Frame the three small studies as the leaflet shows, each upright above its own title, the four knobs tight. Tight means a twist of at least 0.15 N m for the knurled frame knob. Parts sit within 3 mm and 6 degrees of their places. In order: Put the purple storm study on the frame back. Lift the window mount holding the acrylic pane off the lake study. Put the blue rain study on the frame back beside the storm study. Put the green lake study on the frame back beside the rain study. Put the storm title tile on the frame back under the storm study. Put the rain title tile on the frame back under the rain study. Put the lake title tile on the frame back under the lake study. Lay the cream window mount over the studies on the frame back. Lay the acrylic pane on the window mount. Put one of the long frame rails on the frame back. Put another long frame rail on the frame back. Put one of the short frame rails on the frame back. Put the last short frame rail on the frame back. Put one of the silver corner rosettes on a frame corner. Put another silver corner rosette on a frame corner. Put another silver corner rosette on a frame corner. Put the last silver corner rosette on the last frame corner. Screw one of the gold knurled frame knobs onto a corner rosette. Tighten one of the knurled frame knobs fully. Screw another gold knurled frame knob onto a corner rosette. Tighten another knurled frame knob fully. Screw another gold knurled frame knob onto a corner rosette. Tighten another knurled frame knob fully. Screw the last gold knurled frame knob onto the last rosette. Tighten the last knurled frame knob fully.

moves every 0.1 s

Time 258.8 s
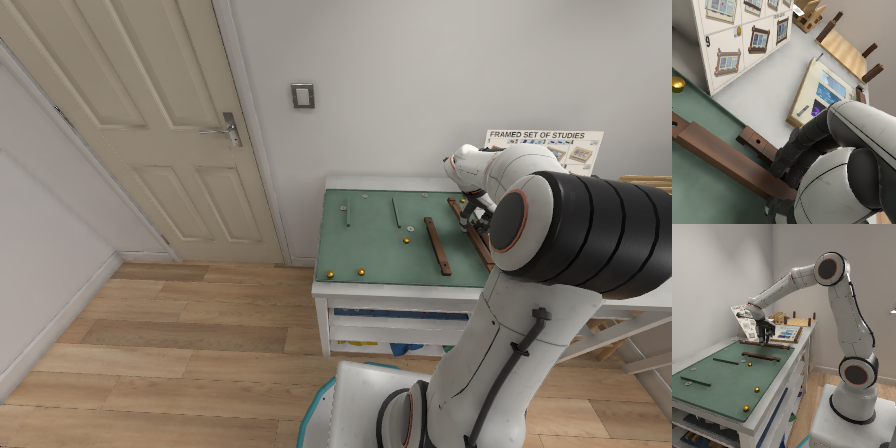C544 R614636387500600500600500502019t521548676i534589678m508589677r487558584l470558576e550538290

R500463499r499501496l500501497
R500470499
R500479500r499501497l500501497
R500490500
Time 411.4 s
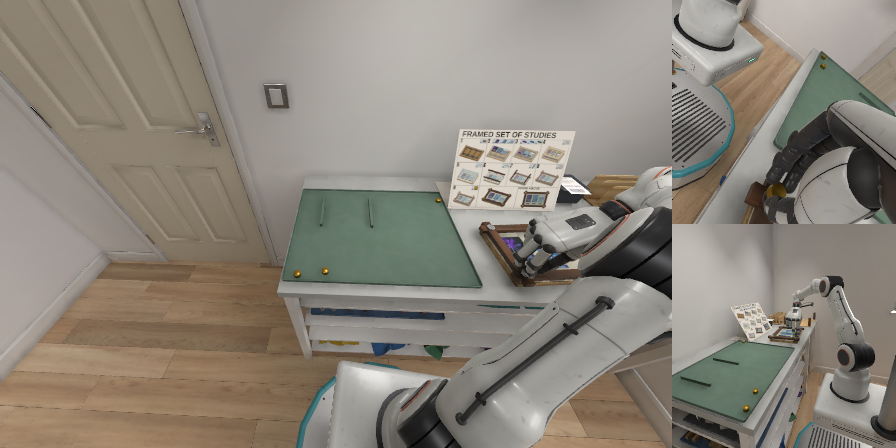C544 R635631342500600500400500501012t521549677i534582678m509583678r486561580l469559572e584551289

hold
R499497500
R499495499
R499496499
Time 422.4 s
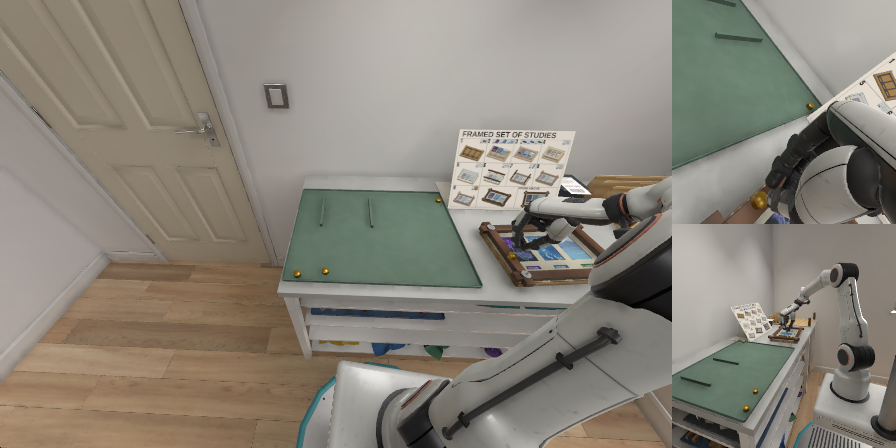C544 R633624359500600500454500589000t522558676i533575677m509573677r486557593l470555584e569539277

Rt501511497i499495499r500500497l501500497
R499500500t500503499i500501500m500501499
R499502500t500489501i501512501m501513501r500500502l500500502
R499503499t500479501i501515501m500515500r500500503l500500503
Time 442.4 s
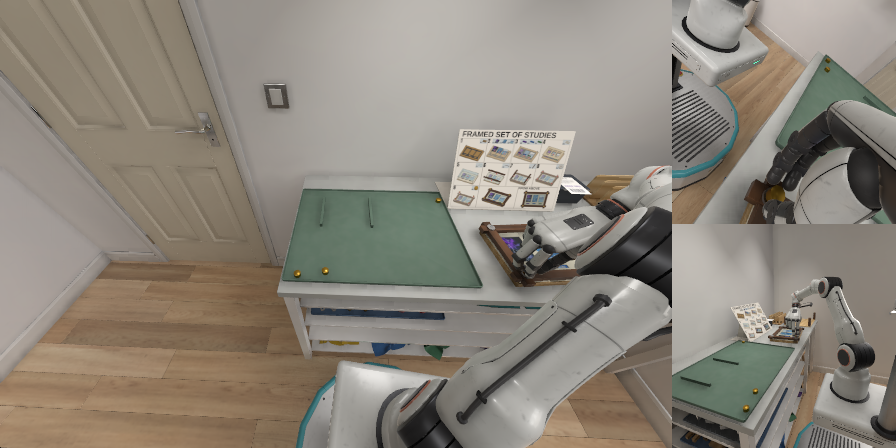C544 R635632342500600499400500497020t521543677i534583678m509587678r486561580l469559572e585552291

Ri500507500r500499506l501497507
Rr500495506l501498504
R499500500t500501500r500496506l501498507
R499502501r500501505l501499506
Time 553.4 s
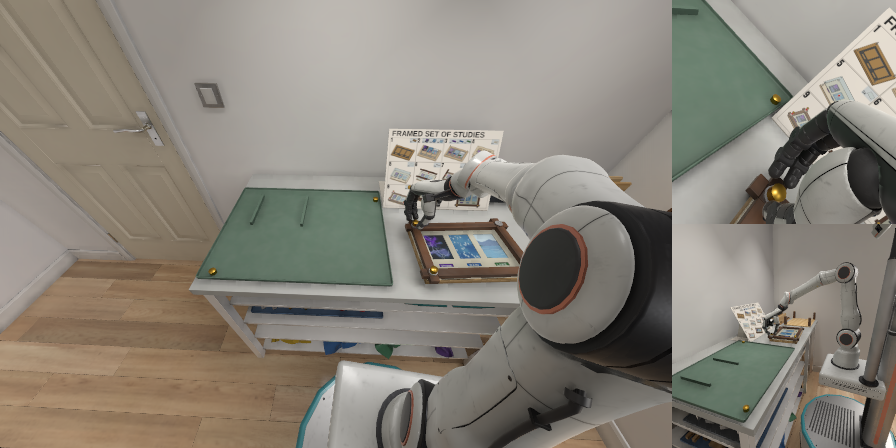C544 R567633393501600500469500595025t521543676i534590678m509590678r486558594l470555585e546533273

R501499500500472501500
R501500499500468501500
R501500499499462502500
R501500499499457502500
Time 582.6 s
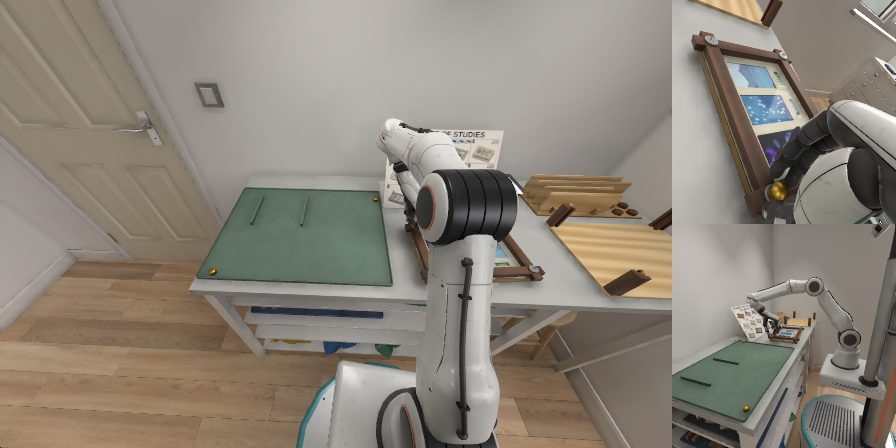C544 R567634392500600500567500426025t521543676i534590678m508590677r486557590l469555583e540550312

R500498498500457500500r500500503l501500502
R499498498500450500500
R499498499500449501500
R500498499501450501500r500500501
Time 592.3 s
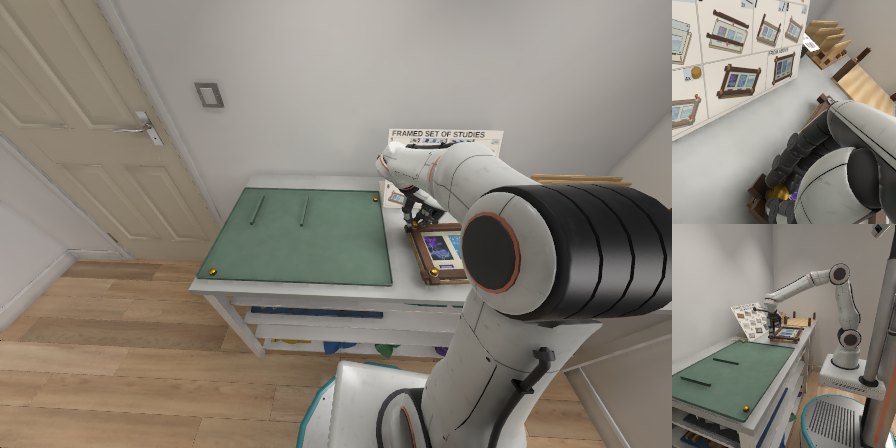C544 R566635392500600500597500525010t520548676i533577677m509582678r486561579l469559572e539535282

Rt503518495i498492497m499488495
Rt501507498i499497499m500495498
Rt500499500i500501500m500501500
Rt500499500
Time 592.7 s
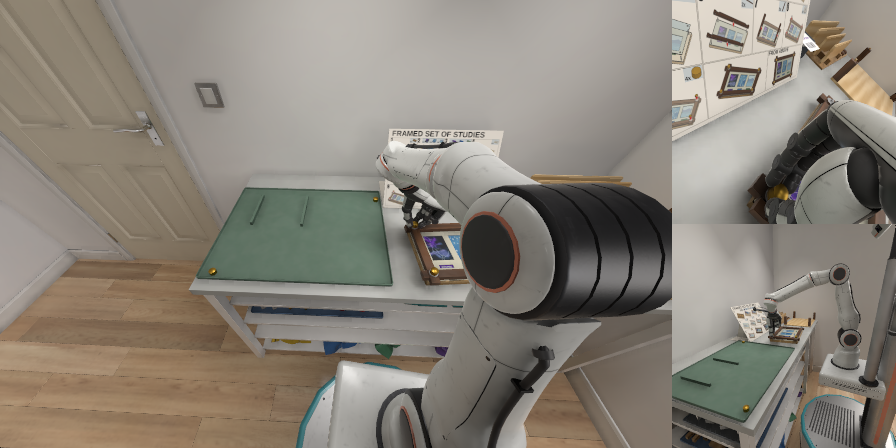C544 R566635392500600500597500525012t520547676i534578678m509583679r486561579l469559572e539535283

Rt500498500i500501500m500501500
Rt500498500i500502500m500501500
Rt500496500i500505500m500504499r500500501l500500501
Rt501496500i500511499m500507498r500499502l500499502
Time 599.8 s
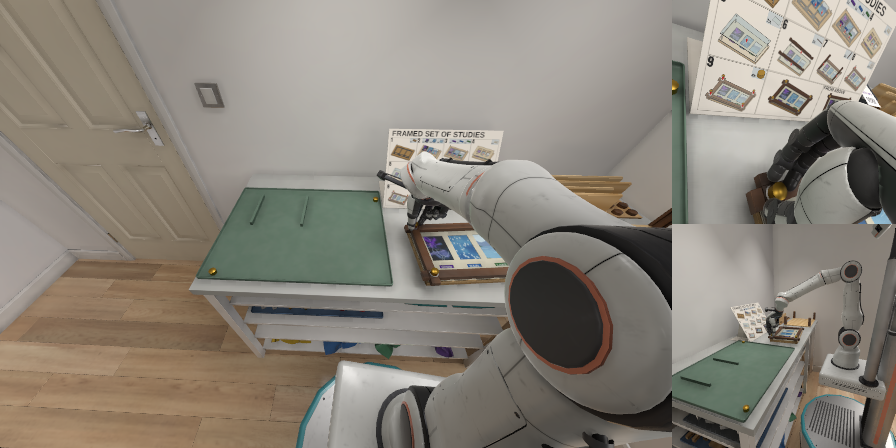C544 R566634391500600499568500574017t521547676i534585678m509586679r486557593l470555585e541533268

Rt500504500i500494500m500500499
Rt500499500i499497500
Rt501508497i499496498m499493497r500501499l500500499
Rt502515495i498493497m499489497r500500496l501500496
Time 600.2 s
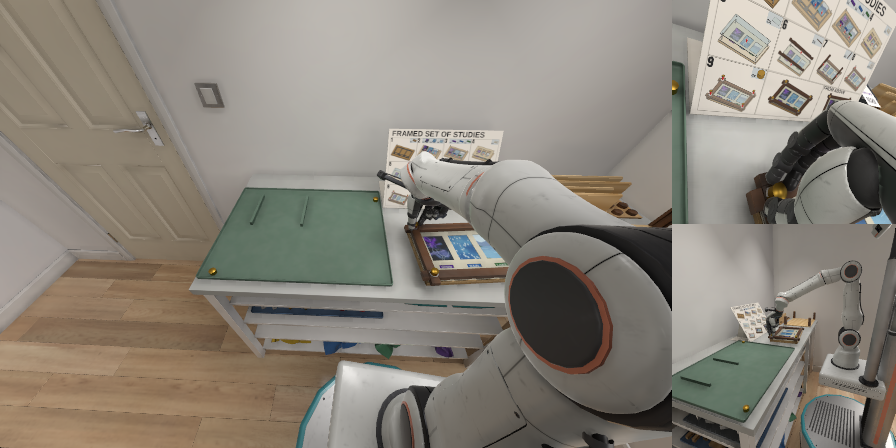C544 R566634391500600500568500574014t521548677i534582679m509585678r486557593l470555585e541533268

Rt502517495i498492497
R500499499500502500500m500491497r500500496l501501496
R500499499500517500500t501515495r500500496l501501496
R501499499500534500500r500501496
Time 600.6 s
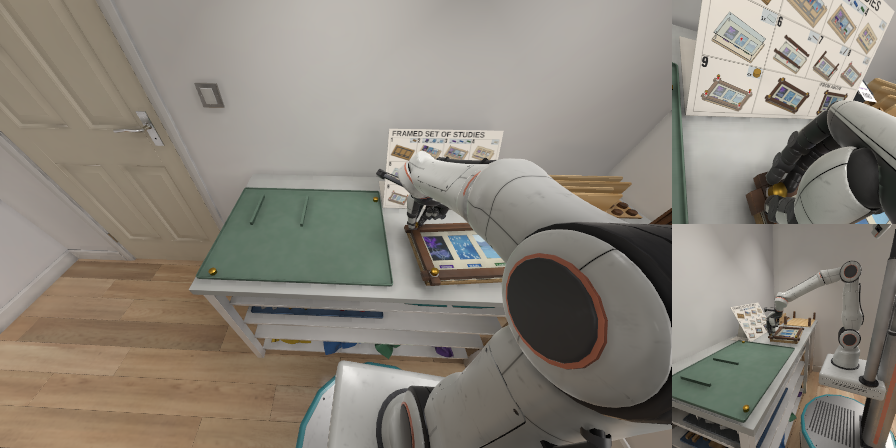C544 R566634391499600500575501566011t521550676i534581678m509584678r486557588l470556579e541533270

R501499499500544499500t502516495i498492497m500490496r500501496l500501497
R501499499500547499500t504518494i498491497m499488495r500501496l500501497
R500500499499538499500t506522493i498489496m499487494r500501496l500501497
R500500499498518499500l500501497
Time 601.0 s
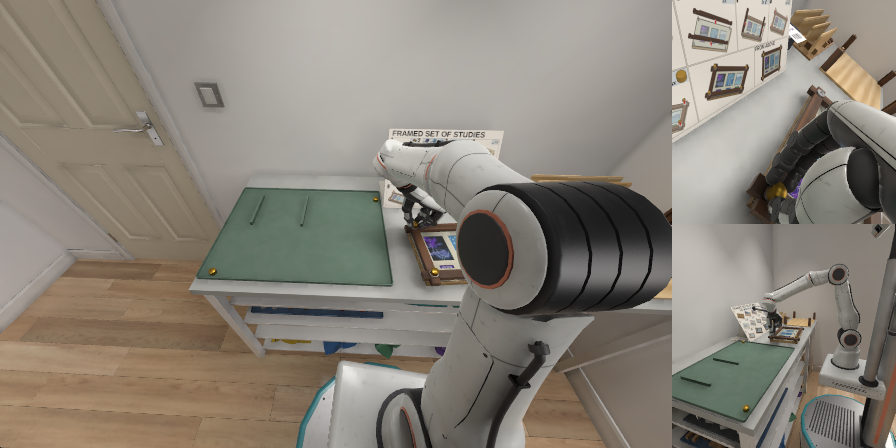C544 R566634391500600501600500510010t516551675i534580678m509584678r486558583l470558575e539536285

Rt509521493i497490496r499502498
R501500498499500500500t510521493r499502498l500501498
hold
Rr500502498l500501499
Rt505511497i498495498m500494497r500501500
Rt499500500i500499500m500500501r500499501l500499501
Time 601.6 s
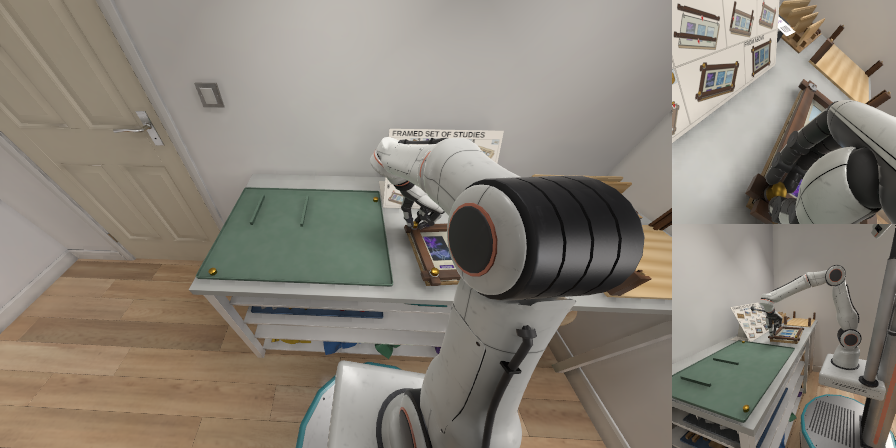C544 R566634391500600500600500506010t516551675i534580678m509584678r486560579l469560572e539537287

Rt500499500i500501500m500501500
Rt500499500i500501500m500501500
Rt501498499i500502499m500502499
Rt501498500i500502500m500503500
Rt503494501i499507500m500505500r500499503l501500502
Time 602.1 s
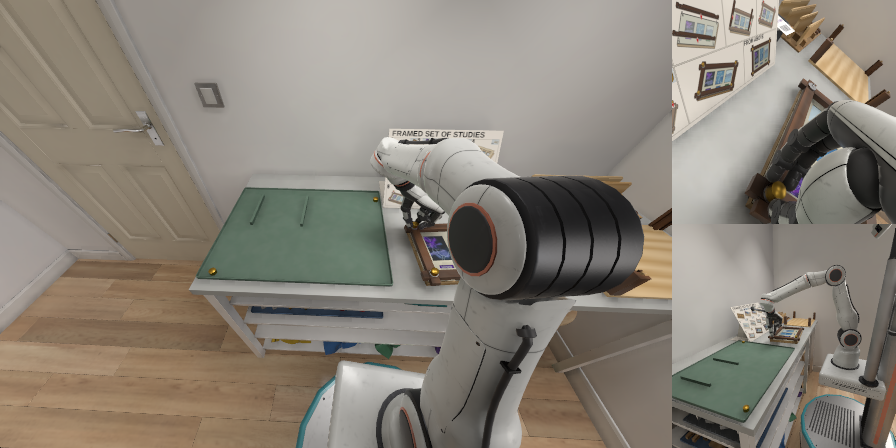C544 R566634391500600500600500506016t516547675i535584678m509587678r486559581l468558573e538537287

Rt504495501i499508500r500499508l501499505
Ri499505500r500499508l501499504
Rt502499500r500499504l501497505
Ri500499500r500500503l501498504
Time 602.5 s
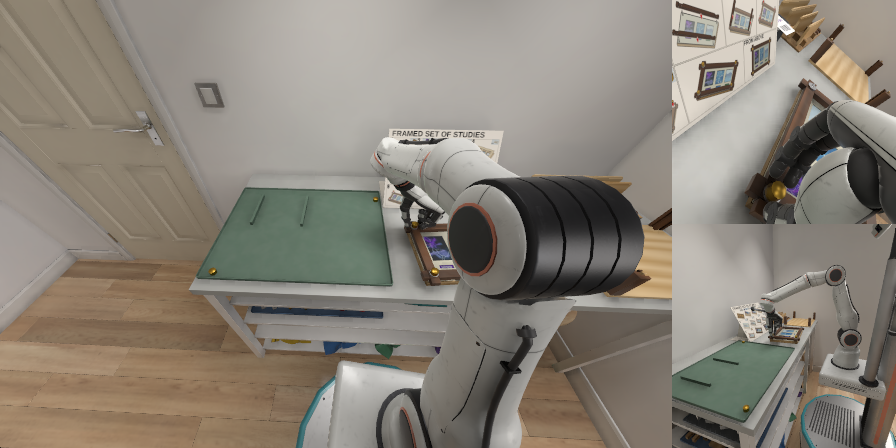C544 R566634391500600500600500506026t520543676i534591678m509591678r486557589l469556579e538537287

R501499499t501500500r500500503l501498504
Rt501504500i500496500m500494499r500500505l501500504
R501499498i500496500
Ri500496500m500495500
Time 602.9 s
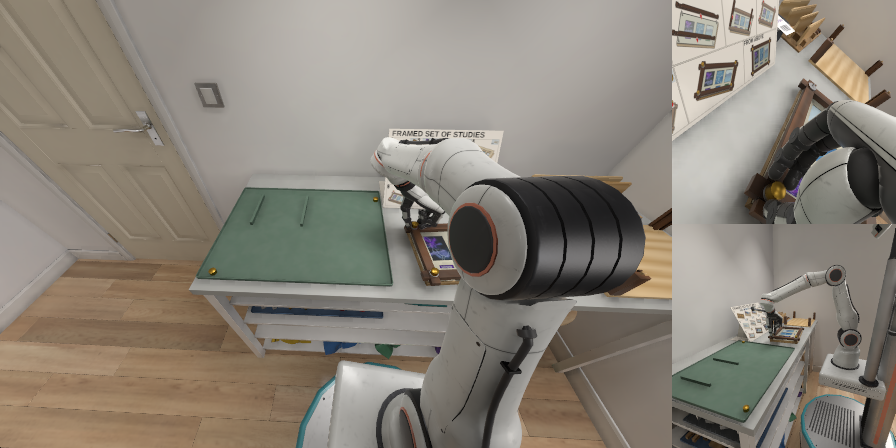C544 R566634391500600500600500506019t521546676i534587678m509586678r486557594l470555584e539537287

Rt500503500i500495500m500496500
Rt500503500m500496500
Rt500500501i500495500m500495500
Rt500501500i500499500m500499500
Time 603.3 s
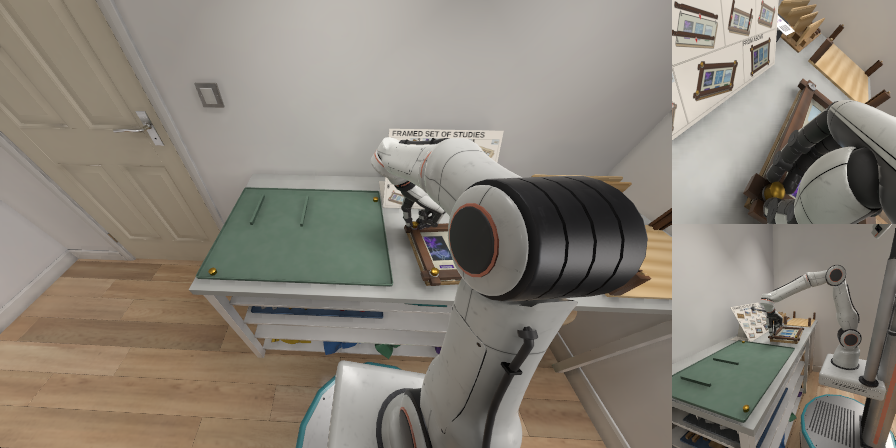C544 R566634391500600500600500506015t521547677i534584678m509582678r486557594l470555584e539537287

Rt501505499i499497499m500499499r500500498l500500499
Rt501511497i499496498m500497498r500500496l500500496
Rt501513496i498494498m500495497r500500496l501501496
R500499499500491501500r500500496l501501496
R500499500500474501500i499492498m500494498r500500496l501501496
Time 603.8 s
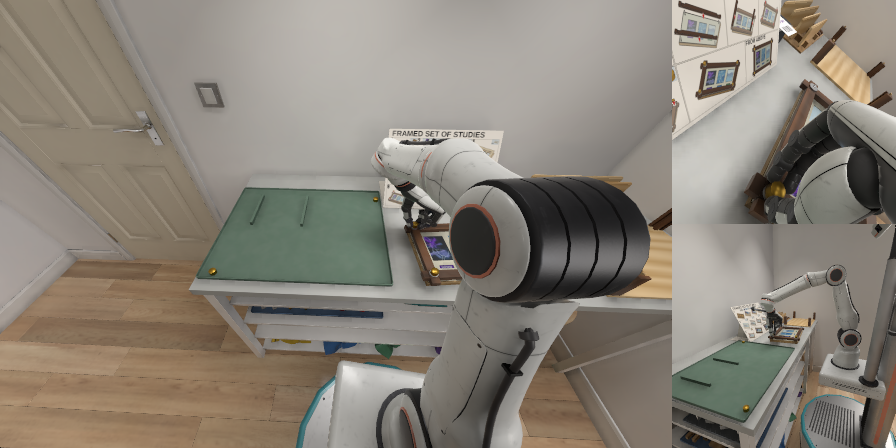C544 R566634391500600499599500511012t521549676i533584678m509582677r486557590l470556580e539536285

R501499499501462501500r500500496
R500498499501458501500r500501496l500501497
R500498499501468500500t499512497r500501496l500501497
R499498500502485500500
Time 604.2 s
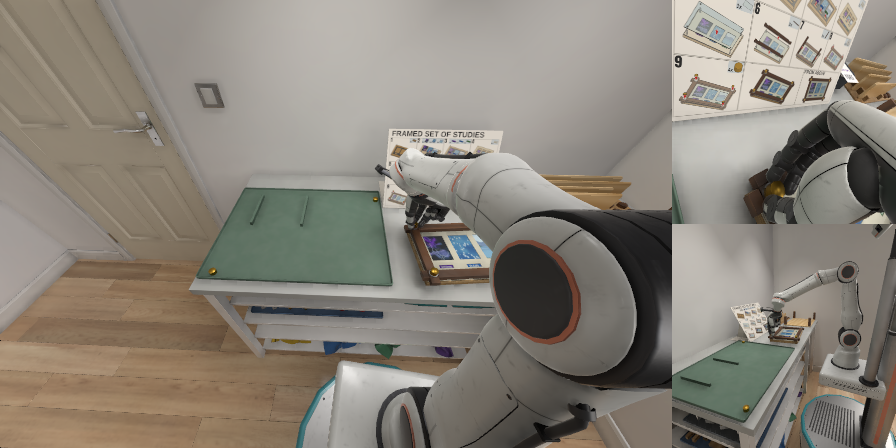C544 R566634391500600498582501558011t523549676i535583678m509580677r486557585l470557576e540533272

Rr499501496l500501497
hold
hold
Rt499506498i499496499m500498499r500501500
Rt501500500i500501500m500499500r500500501l500499501
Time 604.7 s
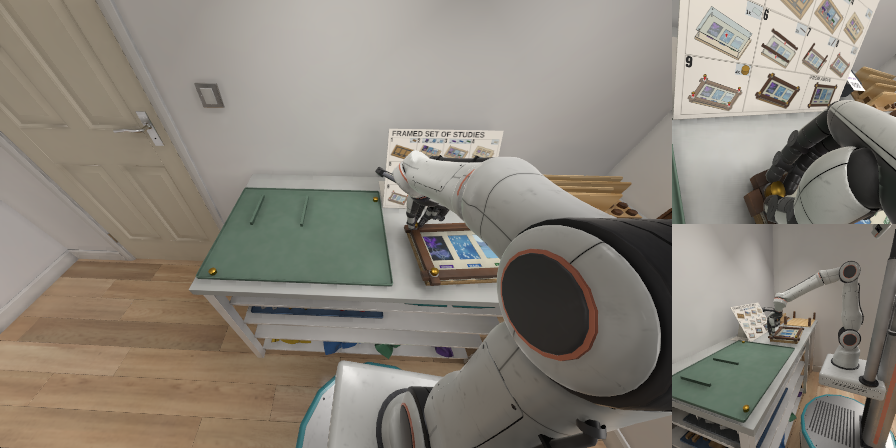C544 R566634391500600500577500563011t523549677i535583679m509581678r486558581l469558573e541533270

R499499500500500500500t500499500m500501500
Rt500498500i500502500m500502500
Rt500498500i500502500m500502500
R500499500t500497500i500503500m500503500
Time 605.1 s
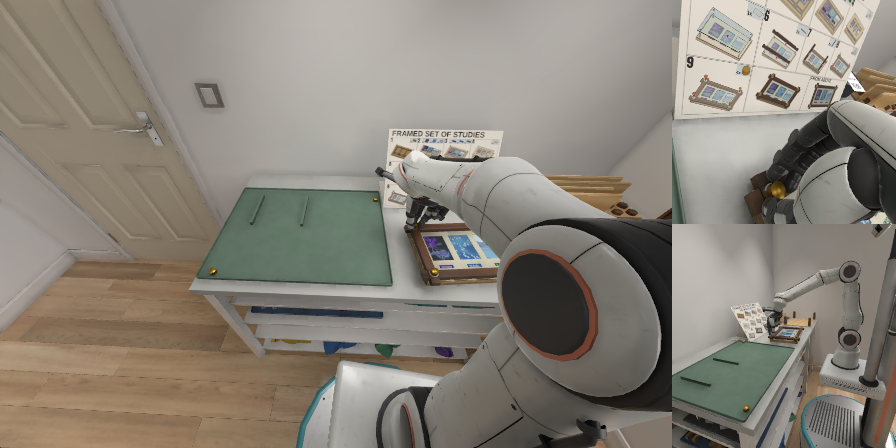C544 R566634391500600500577500564017t523546677i535586679m509584678r486558582l469557574e541533270

Rt499496500i499505500m500508500r500499503l501499504
Rm500508500l501499505
Rm500505500r500499508
Rm500500499l500500502
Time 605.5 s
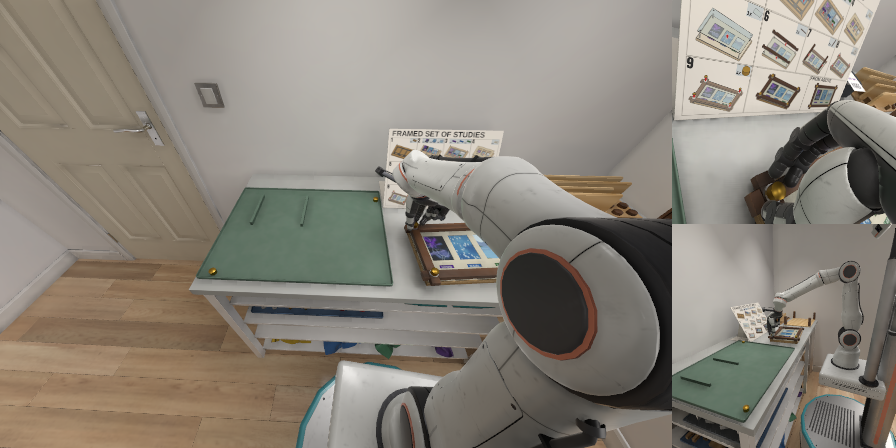C544 R566634391500600500577500563027t522543677i534591679m509592678r486557588l469556579e541533270

Rt499506500i500493499m500495500r500500508l501499506
Rt499505500l501499506
Rt500505500i500493499m500496500
Rt500505500i500495500m500495500
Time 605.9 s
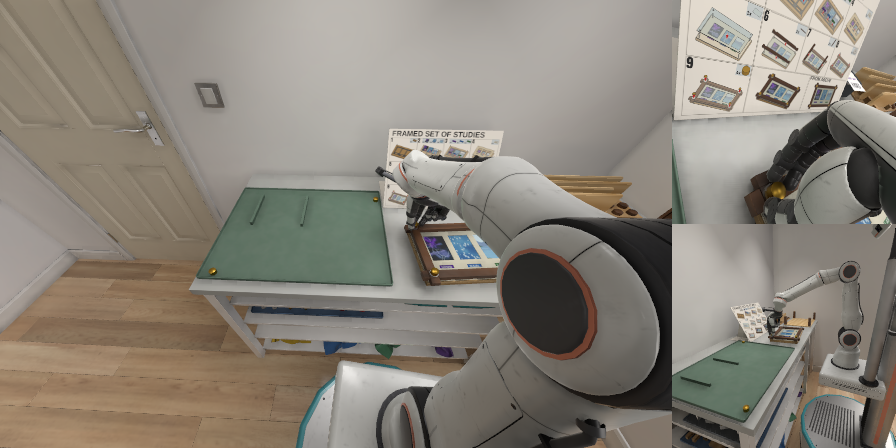C544 R566634391500600500577500563016t521548677i534584678m509586678r486557594l470555584e541533270

Rt500499500i500501500m500495500
Rt500499500m500495500
Rt501509497i499495498m500497498r500500499
Rt502524493i498487497m499491495r500500496l500501497
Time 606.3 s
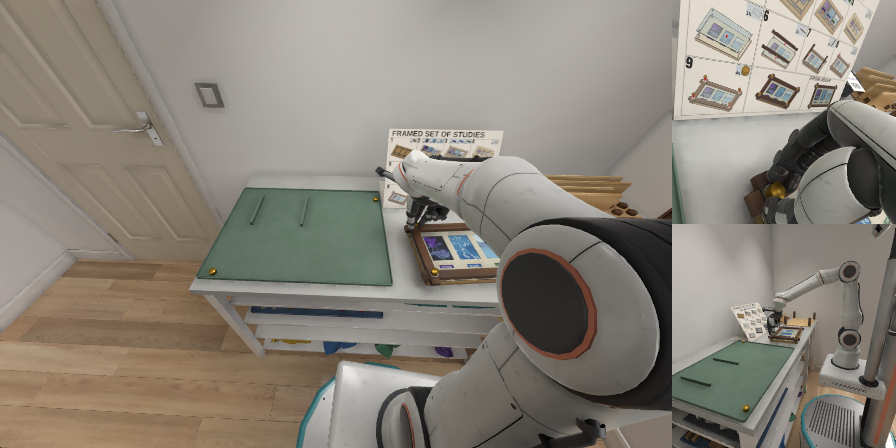C544 R566634391500600500577500563013t522549677i534583678m509583678r486557594l470555584e541533270

Rt503531489i497484495m499487493l501500496
Rr500500496l501501496
R500499500500510500500r500500496l501501496
R500499500500527500500i497485495r500500496
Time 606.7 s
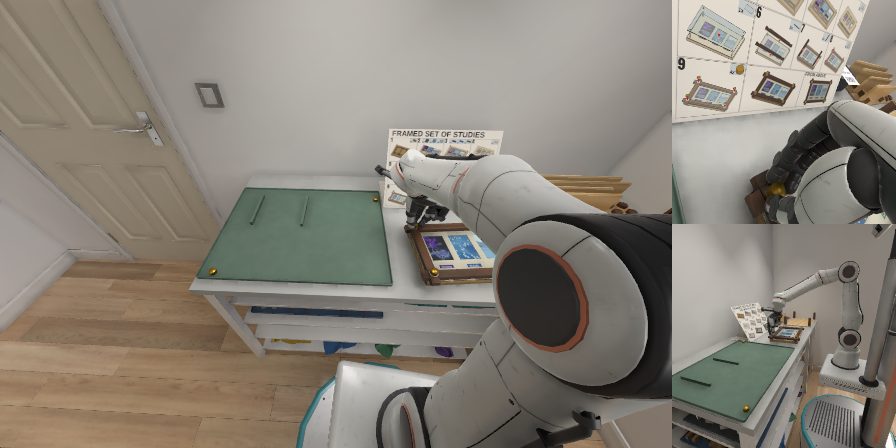C544 R566634391500600500584500554010t520551676i534582678m508582677r486557588l470557579e540533272

R501500500500540500500t504530488i497484494r500501496l500501497
R501500499500544499500t506534486i496483493m499485493r500501496l500501497
R501500499499535499500t509537485i495482493m499483492r500501496l500501497
R501499499498517500500t511538483i495481492m499482491r499501496l500501497
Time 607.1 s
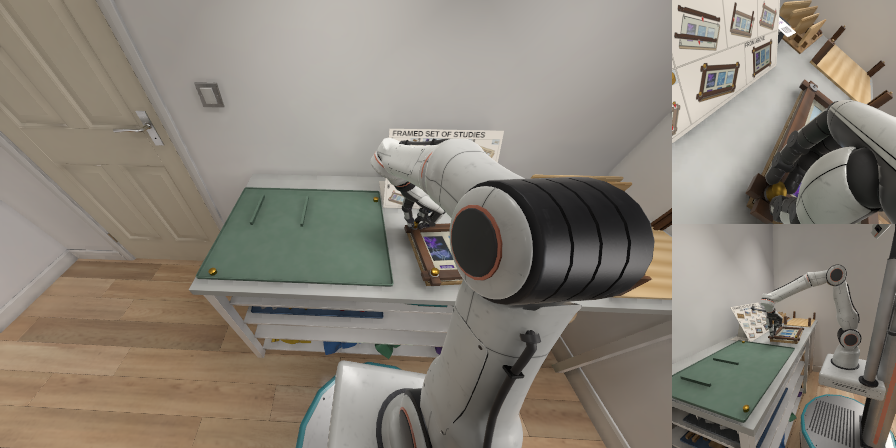C544 R566634391500600501600500504008t515552676i534580678m508583677r486558583l470558575e539536286

R502499498t513538483l500501497
Rr499502498
hold
Rt507519494i497490497m501492497r500501500
Rt499500500i500499500m500501500r500499501l500500501
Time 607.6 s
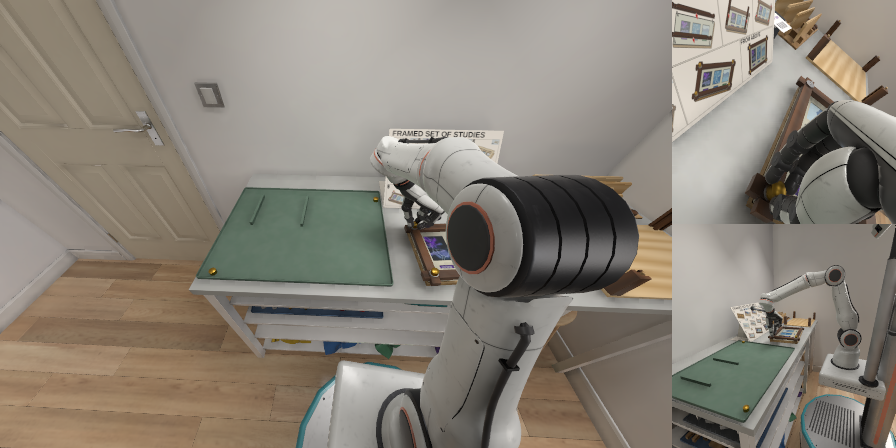C544 R566634391500600500600500503008t516552676i535581678m507582677r486559581l469559573e539537288

Rt500499500i500501500m500501500
Rt500499500i499501500m500502500
Rt500499499i499502499m500502500
Rt500499499i500502499m500503500
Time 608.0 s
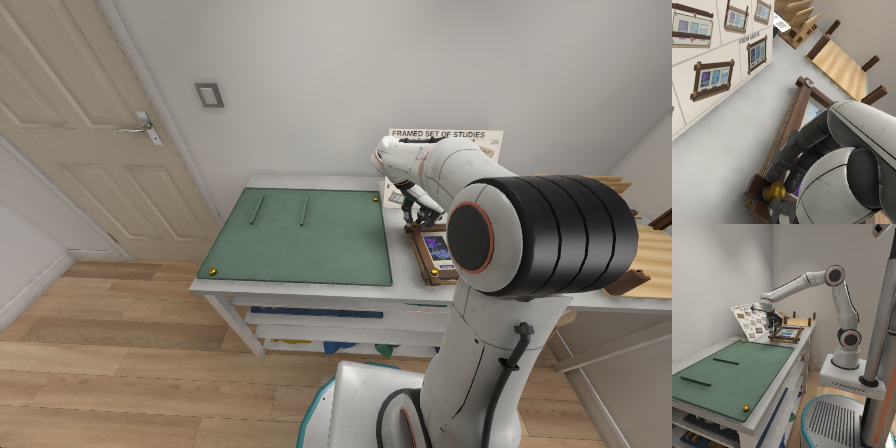C544 R566634391500600499600500503014t515548676i535584678m507584677r486558582l469559574e539537288

Rt503494500i499507499m500506500r500499503l501498503
Rt505493501i499508500m501505501r500499506l501499504
Rt505495501i499505501r500499505l502496505
Rt503499501i499501501l501497505
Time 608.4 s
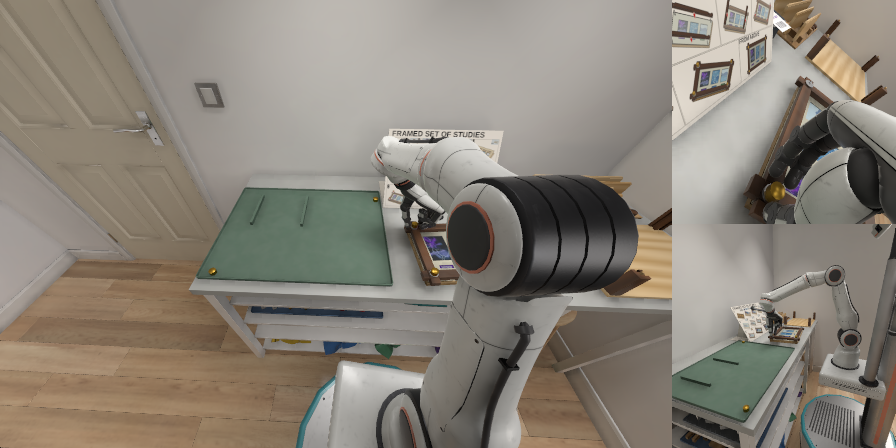C544 R566634391500600499600500502027t520542676i534591678m508589678r486557587l469557578e539537288

Rm501501500r500500503l501498504
Ri500499500r500500503
Rr500500503l501500502
Rr500500503l500500502
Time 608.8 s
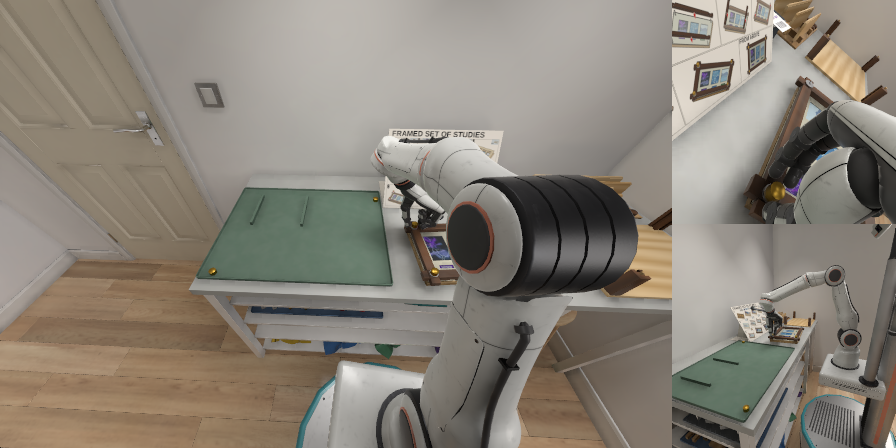C544 R566634391500600499600500503026t521543677i534590678m509590678r486557591l470554582e539537288

Rr500500503
R500498499r500500503l500501502
R500494499
R498489498501499500500
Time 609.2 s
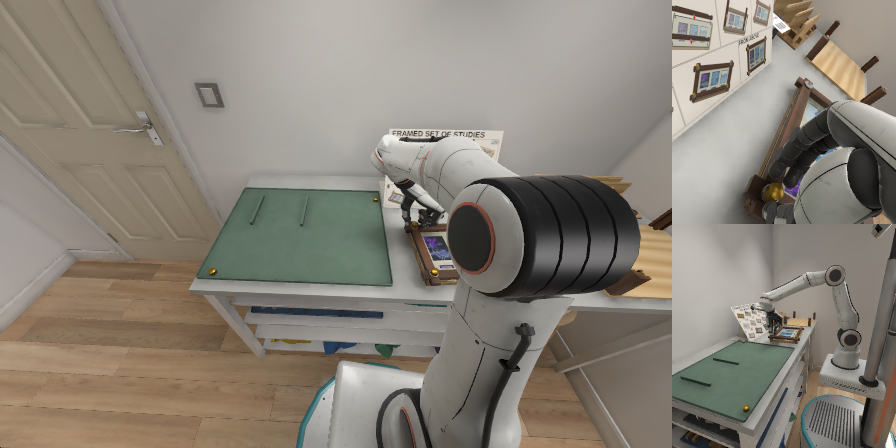C544 R566633391500600500600500503026t521543677i534590678m509590678r486557594l470555585e539537288

R495483498501497500500
R484481495500493500500t500497500i500503500m500503500
R470484492500486500500
R456489489500479500500
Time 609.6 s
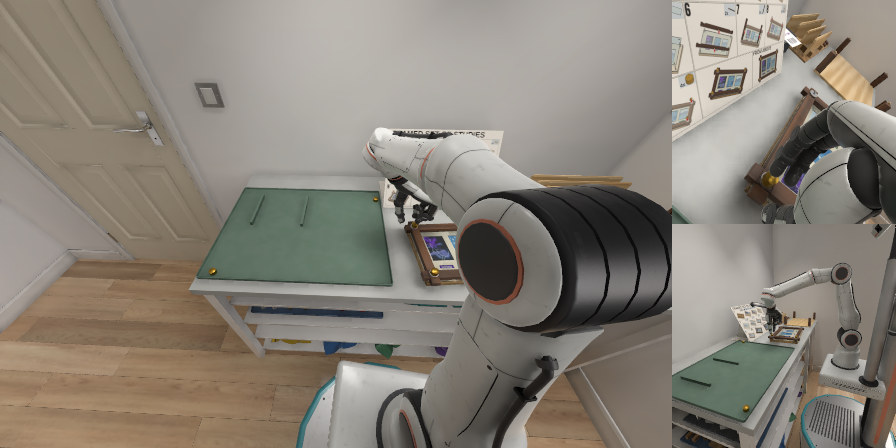C544 R557626389500600500598500518031t521540677i534593678m509593678r486557594l470555585e538535281

R445494486500474500500
R439498485500470501500
R437499484500469501500
R437499484500470502500
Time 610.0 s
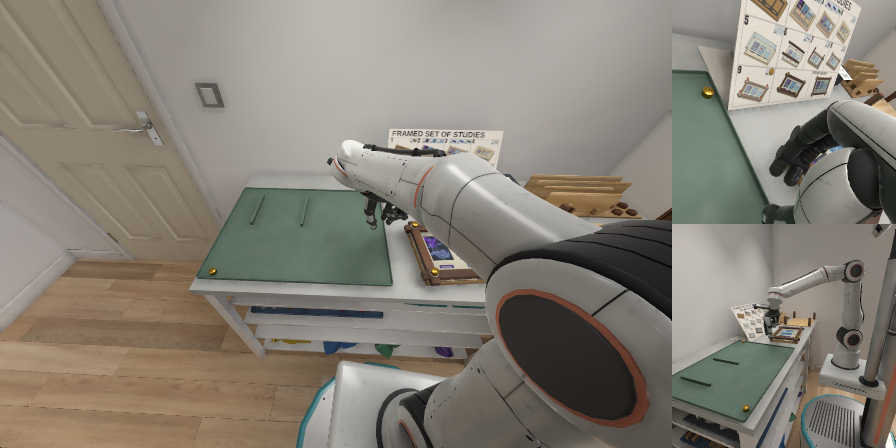C544 R530625383501600500581499558032t521540677i534593678m509593678r486557594l470555585e538532268

R437499484500470502500
R437499484499469502500
R438499485499469502500
R438499485500470502500
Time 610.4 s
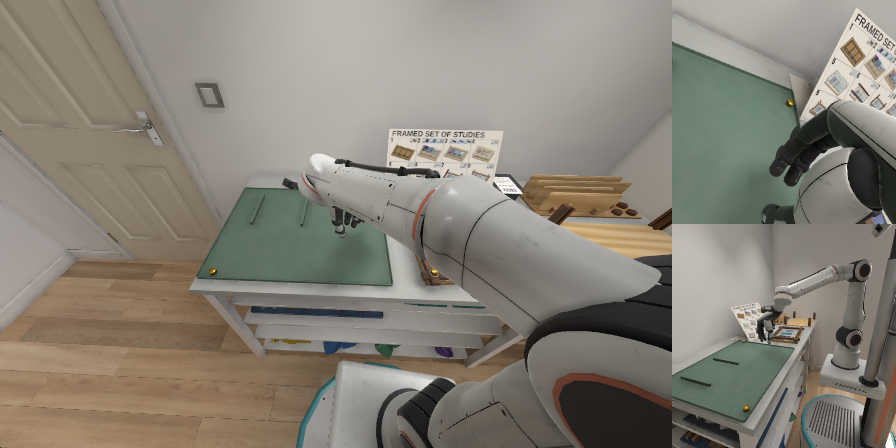C544 R503625376502600500546499589032t521540677i534593678m509593678r486557594l470555585e540532260

R438500484500470503500
R438499485499470503500
R438499485499469503500
R437499485499469502500
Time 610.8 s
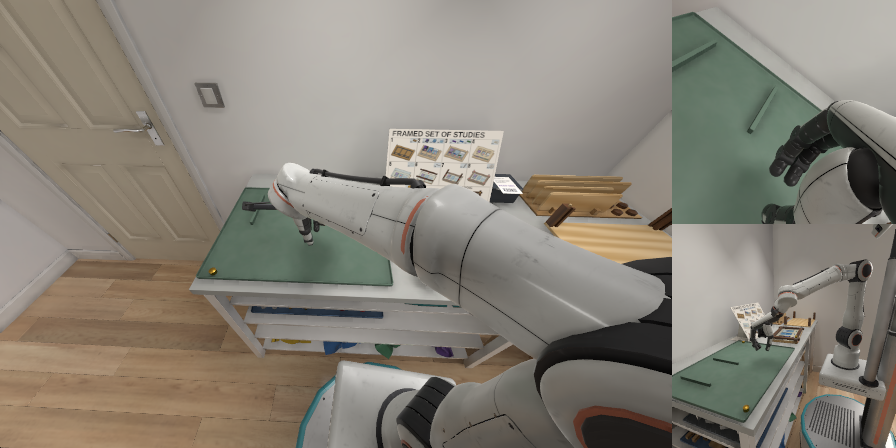C544 R479625371502600500508500600032t521540677i534593678m509593678r486557594l470555585e540532259

R438499485499470502500
R438499486499470503500
R438499486500469503500
R438499485500470503500
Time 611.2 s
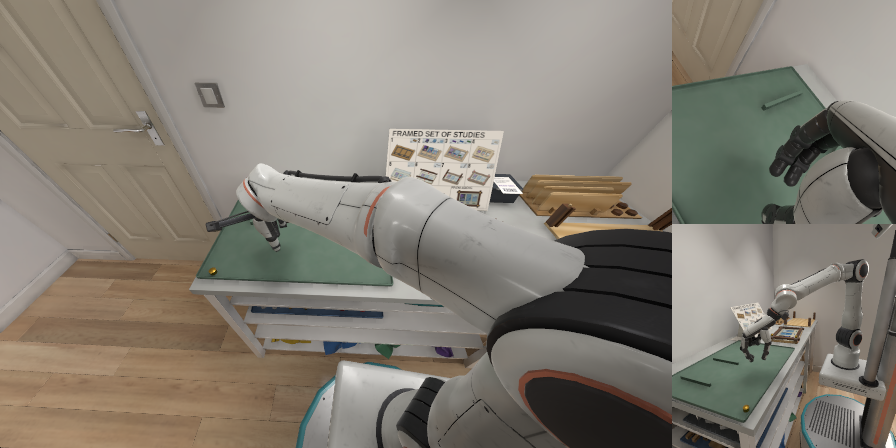C544 R449625364503600500458501591032t521540677i534593678m509593678r486557594l470555585e535532264

R437499485499470503500
R438499486499469503500
R439499486499470503500
R439500486499471503500
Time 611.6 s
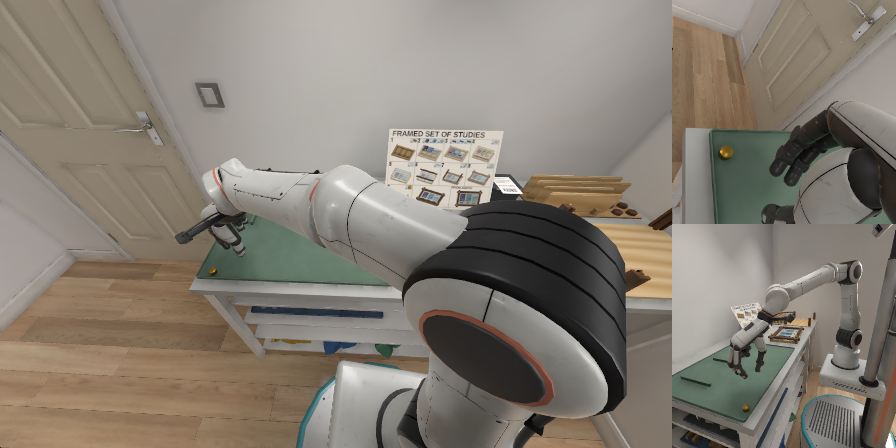C544 R422625357503600500422502563032t521540677i534593678m509593678r486557594l470555585e525535273

R441501487499472503500
R448504489499475503500
R461509491499481503500
R476511494499488503500
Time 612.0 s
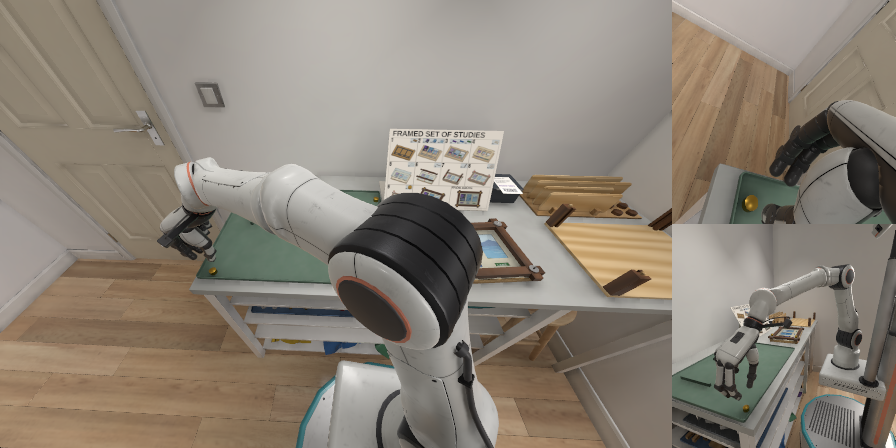C544 R402628353502600501406502533032t521540677i534593678m509593678r486557594l470555585e512540282

R489510498499495503500
R497507500
R501504501499500502500
hold
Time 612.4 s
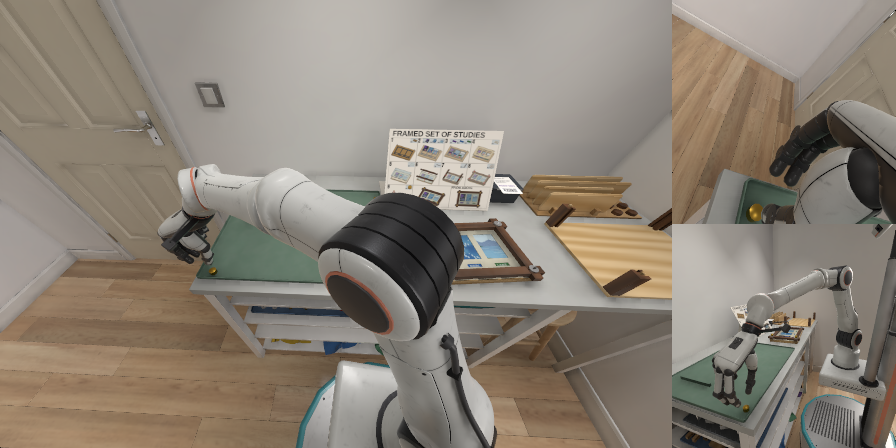C544 R400631352500600500405500530032t521540677i534593678m509593678r486557594l470555585e510542284

R501499500
hold
R502501499
R503505499
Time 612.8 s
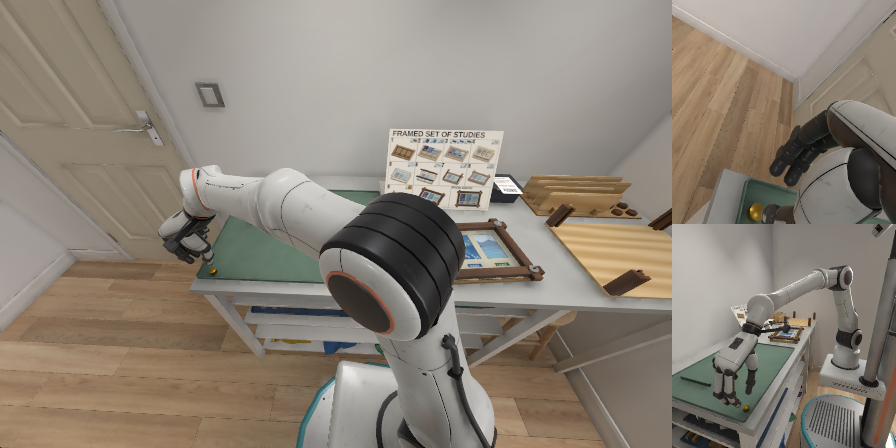C544 R400631352500600500405500530032t521540677i534593678m509593678r486557594l470555585e510541284

R505511499
R507518499
R508521499
R507521499
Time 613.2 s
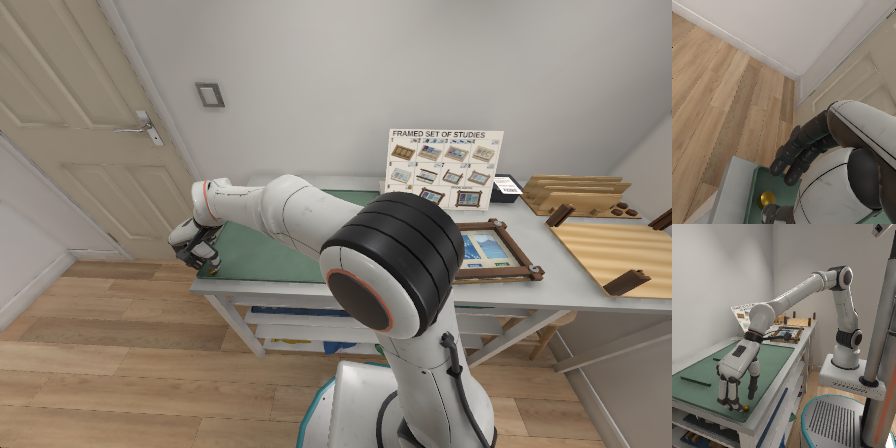C544 R402639352499600499405500530032t521540677i534593678m509593678r486557594l470555585e510542284

R504517499
R502514499
R502510500
R501506500
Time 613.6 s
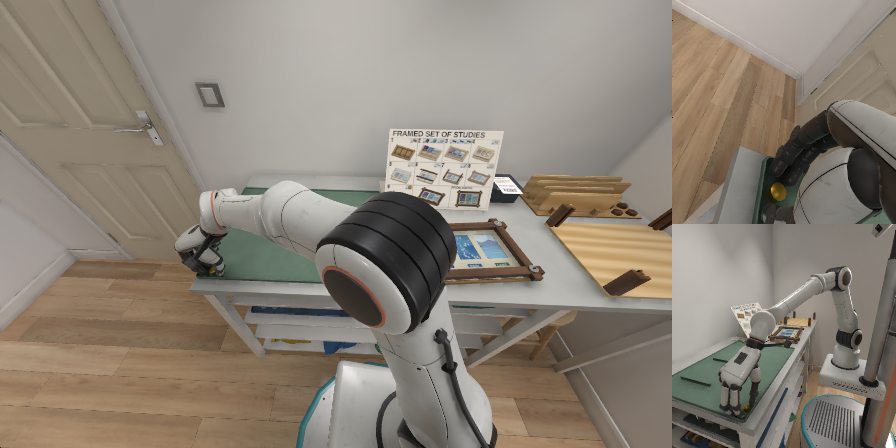C544 R403645352499600499405500531032t521540677i534593678m509593678r486557594l470555585e509542285

R501503499
R501504499
hold
Rt501500500
hold
R501503499
R501501499
R501500499i499501500
R501498499
R501497499t500506500i500495500m500495500
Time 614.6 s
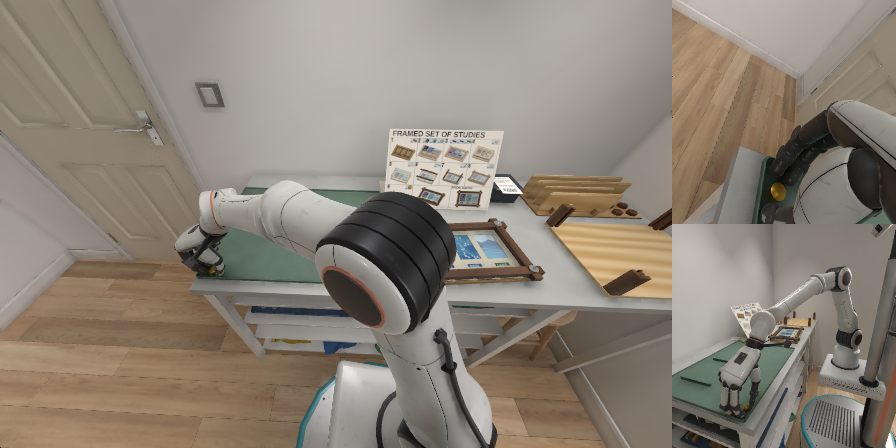C544 R403644352500600499405500530033t521539677i533594678m509593678r486557594l470555585e509542285

hold
Rt500505500i500495500m500495500
Rt500505500i500495500m500495500
R501499500t500504500i500495500m500495500
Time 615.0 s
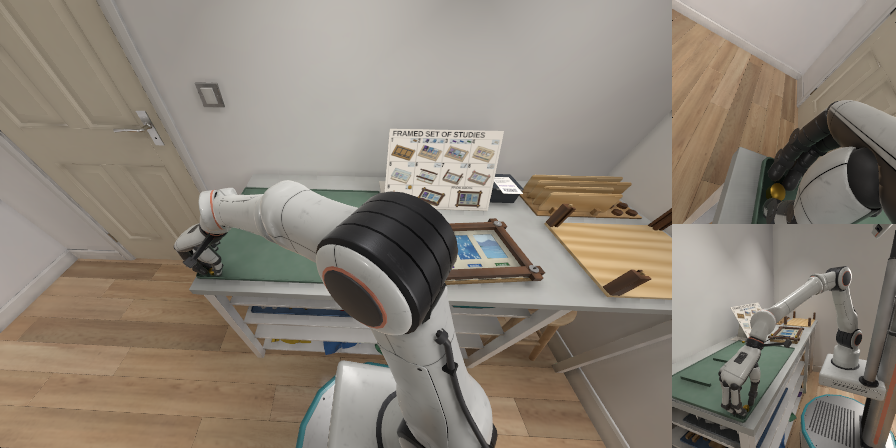C544 R403644352500600500405500531018t522547677i534586678m509586678r486557594l470555585e509542285

Rt500505500i500494500m500495500
Rt500500499i500494500m500495500
Rt500503499i500499499m500499499
Rt500508497i499498498m500497498r500500497l501500498
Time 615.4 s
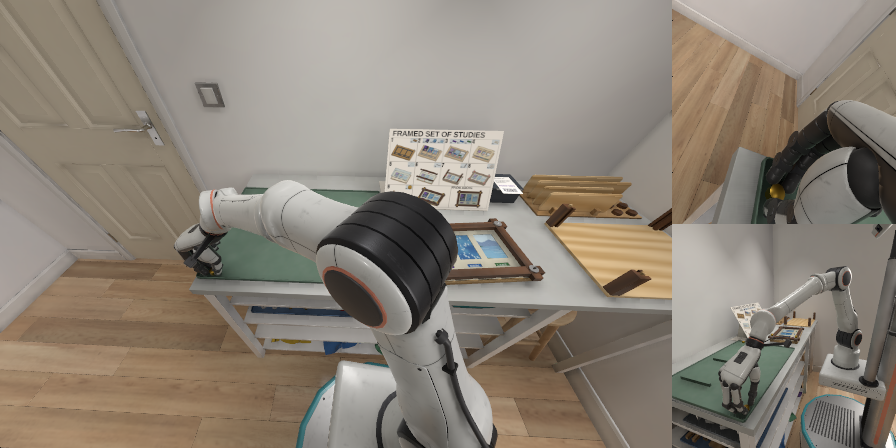C544 R403644352500600500405500531014t521547677i534583678m509583678r486557594l470555585e509542285

Rt501514496i499497498m500496497r500500496l501501496
R501498499t501514496i499495498r500500496
R501496499t501512497m500495498r500500496l501501496
R501489500r500500496l501501496
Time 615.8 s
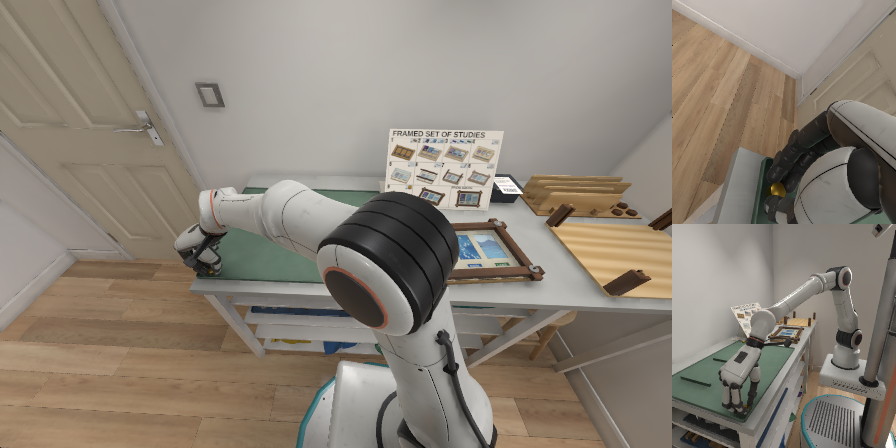C544 R403644352500600500405500531012t522550676i534583677m509584678r486557589l470556580e509542285

R501480500m499494498r500500496
R501471500r500501496l500501497
R500464500r500501496l500501497
R500464500
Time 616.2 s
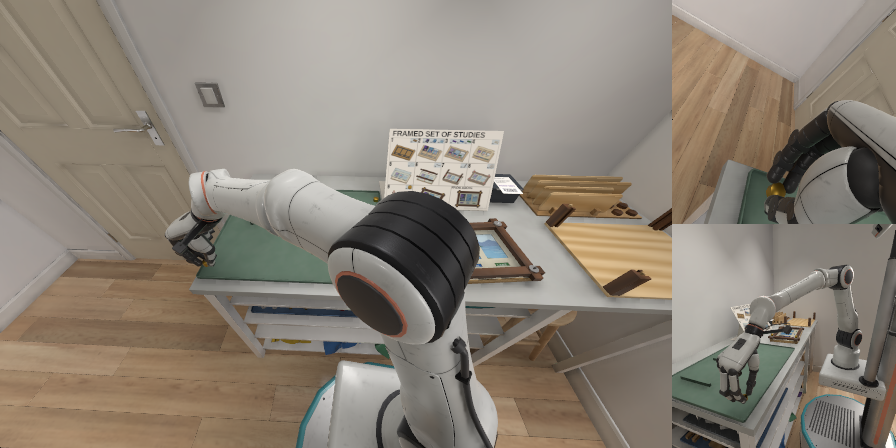C544 R403630352499600500405499531012t522550676i534583677m508583678r486558584l470558575e512540283

R501472500r499501496l500501497
R501484499500500499500
hold
Rr500502499l500501499
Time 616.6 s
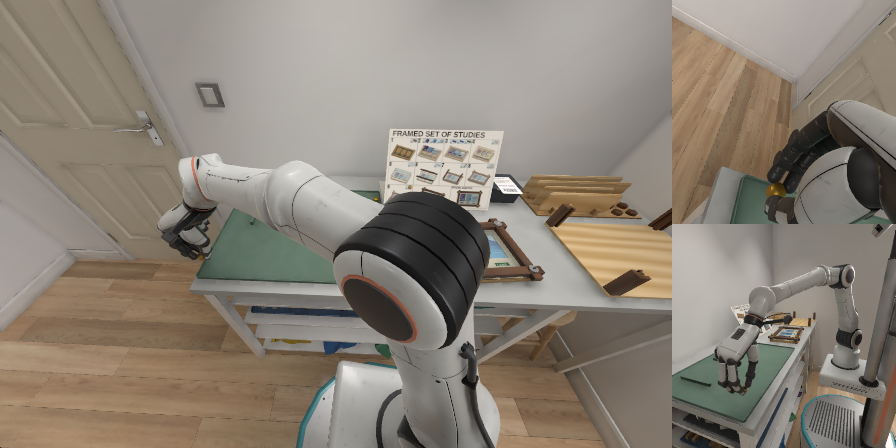C544 R403625352500600500405500531012t522550676i534583677m508583678r486558580l469559573e513540282

hold
hold
Rr499502499 B500497500
R501499500 B501488500
B503475500
